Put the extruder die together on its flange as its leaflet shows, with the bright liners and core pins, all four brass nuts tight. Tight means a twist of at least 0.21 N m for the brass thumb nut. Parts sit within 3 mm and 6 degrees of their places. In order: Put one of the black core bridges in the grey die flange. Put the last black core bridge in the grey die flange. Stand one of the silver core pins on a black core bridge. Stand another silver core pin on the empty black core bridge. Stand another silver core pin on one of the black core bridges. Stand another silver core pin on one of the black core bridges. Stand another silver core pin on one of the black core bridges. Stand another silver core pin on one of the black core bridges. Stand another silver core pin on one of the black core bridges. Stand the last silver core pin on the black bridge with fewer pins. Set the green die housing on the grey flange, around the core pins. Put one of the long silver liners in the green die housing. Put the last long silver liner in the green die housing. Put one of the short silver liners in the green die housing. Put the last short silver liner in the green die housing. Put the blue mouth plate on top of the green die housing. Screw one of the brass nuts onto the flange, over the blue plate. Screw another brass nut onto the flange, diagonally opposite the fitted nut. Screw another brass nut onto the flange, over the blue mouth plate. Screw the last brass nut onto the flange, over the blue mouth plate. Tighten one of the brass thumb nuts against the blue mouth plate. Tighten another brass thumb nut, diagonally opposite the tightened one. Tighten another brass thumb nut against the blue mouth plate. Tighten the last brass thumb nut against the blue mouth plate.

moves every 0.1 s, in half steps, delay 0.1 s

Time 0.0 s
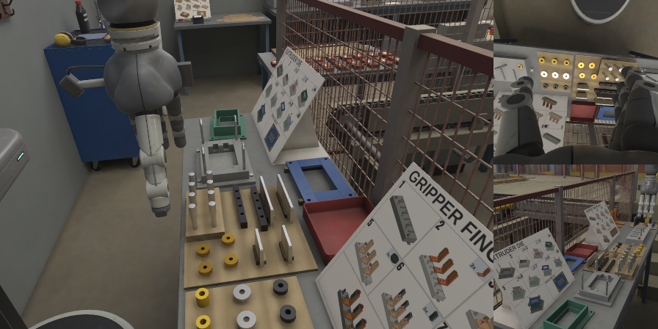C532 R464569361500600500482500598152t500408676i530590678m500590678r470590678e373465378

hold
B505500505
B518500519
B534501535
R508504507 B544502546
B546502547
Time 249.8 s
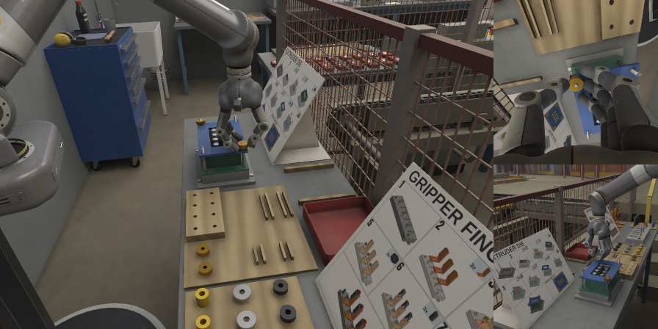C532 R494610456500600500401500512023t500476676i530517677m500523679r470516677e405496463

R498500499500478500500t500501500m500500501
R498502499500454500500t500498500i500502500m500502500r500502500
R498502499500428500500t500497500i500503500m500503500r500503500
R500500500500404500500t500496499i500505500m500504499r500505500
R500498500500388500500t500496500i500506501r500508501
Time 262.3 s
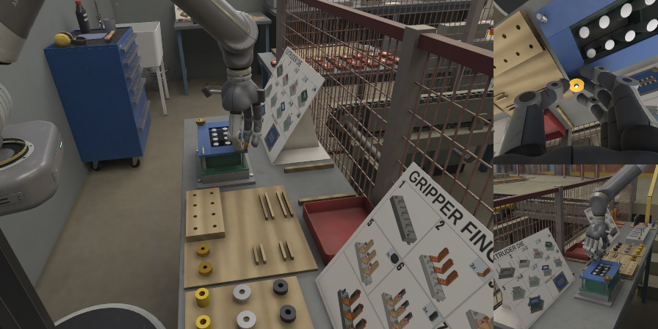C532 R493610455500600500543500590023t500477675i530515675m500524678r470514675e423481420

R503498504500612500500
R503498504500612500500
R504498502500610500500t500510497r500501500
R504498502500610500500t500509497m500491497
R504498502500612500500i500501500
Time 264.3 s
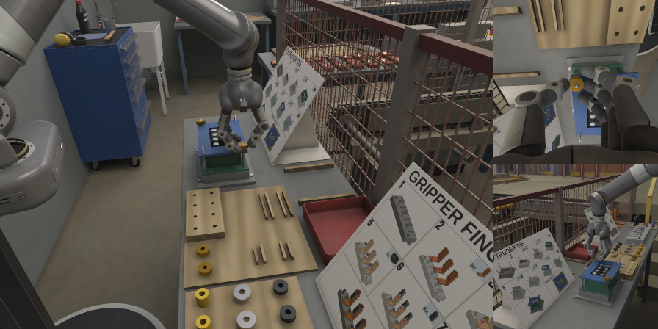C532 R494610456501600500400501504024t500477676i530517676m500524678r470516676e406494461

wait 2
Rt500505498m500494498
Rt500501500m500499500
Rt500499500i500501500m500501500r500501500
Rt500498500i500503500m500503500r500503500
Rt500497500i500504500m500504500r500504500
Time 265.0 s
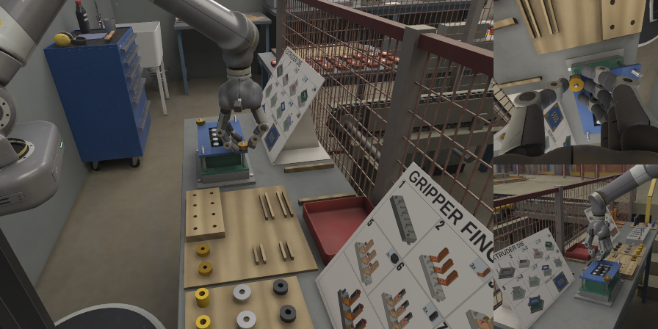C532 R494610456501600500401501511026t500475676i530517676m500524679r470516676e406496463

Rt500495500i500506501m500506500r500508501
Rt500491499i500510501m500506500r500511501
Rt500493499i500509501m500503499r500510501
Rt500496500i500507501m500501500r500507501
Rt500499500r500504501
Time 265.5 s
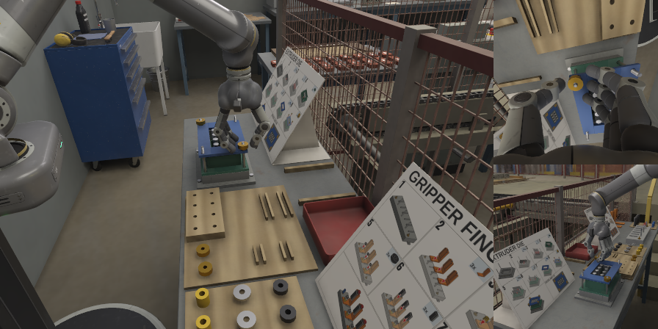C532 R493610456501600500401501511041t500467676i530528677m500531678r470527677e405496463

hold
Ri500501500
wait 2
R499478493
R497462485500496500500
R492472468500470500500
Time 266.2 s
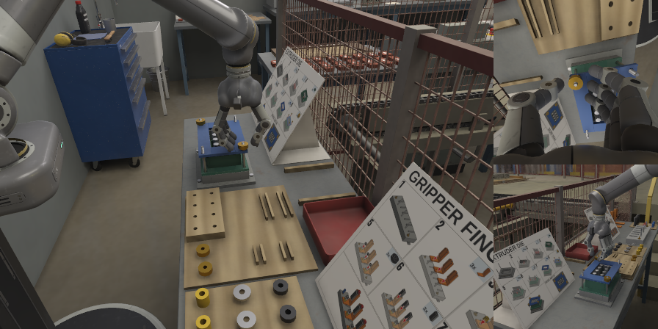C532 R493607455501600500401501510042t500466676i530531678m500531678r470531678e405495462

R488496452499440502500
R486512435499422502500
R484518425500414500500
R482520421500414500500
R481520423500414500500
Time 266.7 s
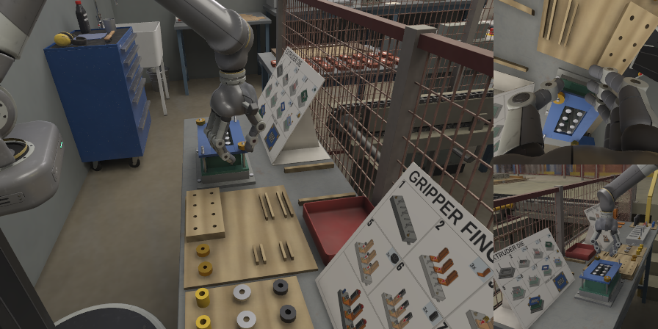C532 R489608439500600500414500449042t500466676i530531678m500531678r470531678e407485449

R481518423500414500500
R482518421500414500500
R482518421500414500500
R481520423500414500500
R481520423500414500500
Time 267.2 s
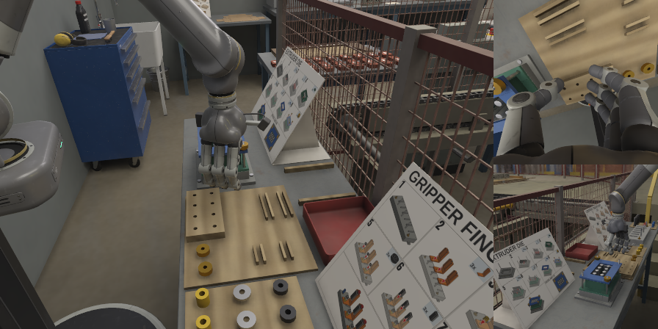C532 R484613417500600500480501402042t500466676i530531678m500531678r470531678e412478431

R482520421500414500500
R482520421500414500500
R482520421498414499500
R481518423498414499500
R481518423500414500500
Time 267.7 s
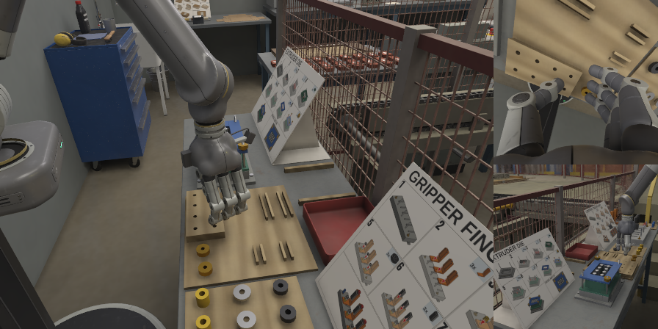C532 R479619396500600500559500419042t500466676i530531678m500531678r470531678e416475414

R482520421500414500500
R483520422500414500500
R483520427499414502500
R484520434499420502500
R488524452500444500500
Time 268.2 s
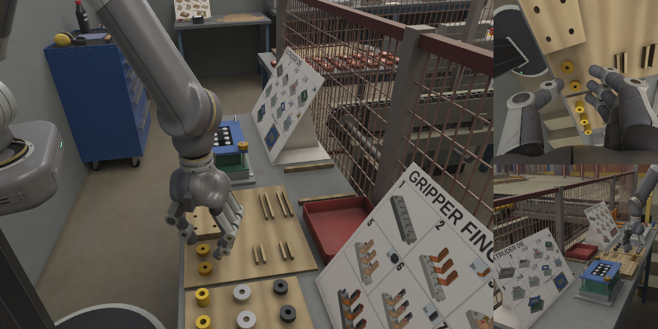C532 R474625375499600500599501488042t500466676i530531678m500531678r470531678e419475397

R493526471501472498500
R496516486498490499500
hold
R500500500
R500500500500500500500
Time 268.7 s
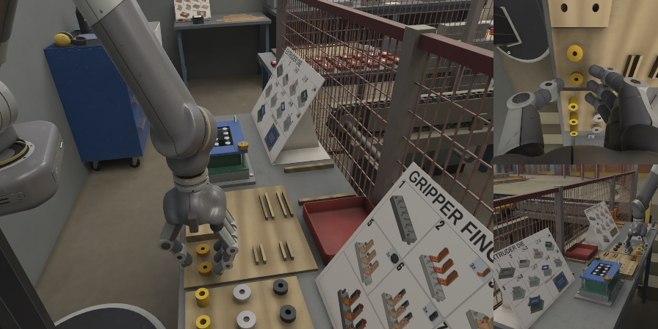C532 R472629370500600500600500508042t500466676i530531678m500531678r470531678e422477390

hold
hold
R500516500
R500530500
R501532498
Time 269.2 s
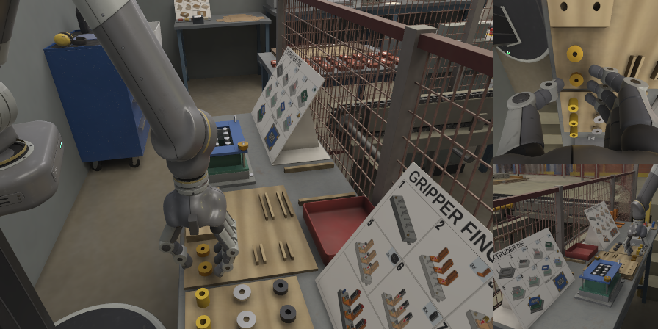C532 R472631370500600500600500508042t500466676i530531678m500531678r470531678e423478390

R500522500
R499512502
R500504500
hold
hold
Rt500504500i500496500m500495500r500496500
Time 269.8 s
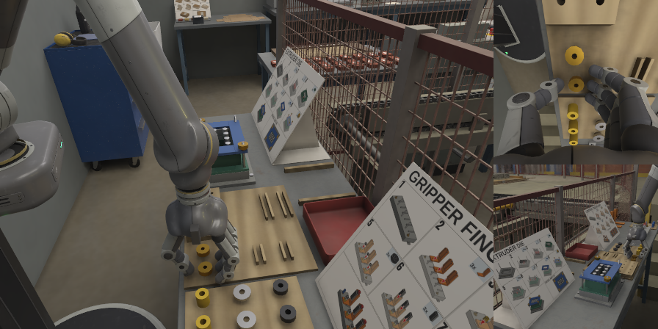C532 R473635369500600500600500508042t500466676i530531678m500531678r470531678e427481389

Rt500512500i500488500m500488500r500489500
Rt500505499i500498500m500497499r500497500
Rt500512496i500494498m500493498r500493498
Rt500519493i500491497m500490496r500490497
Rt500520493i500489497m500488497r500489497
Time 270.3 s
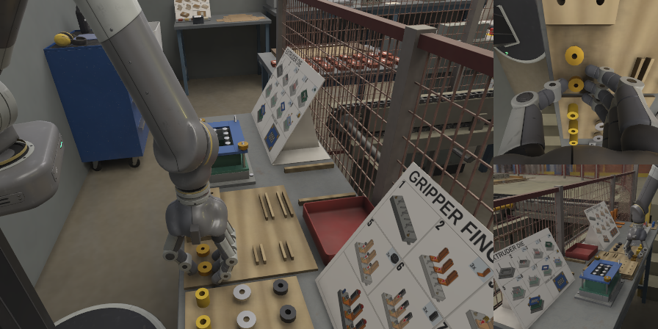C532 R473636369500600500600500508026t500475674i530523677m500525678r470523677e427481389

Rt500516494m500486496
Rt500513495i500495499m500481495r500496499
Rt500512496m500479494r500497500
Rt500511497i500499500r500498500
Rt500510497m500480494
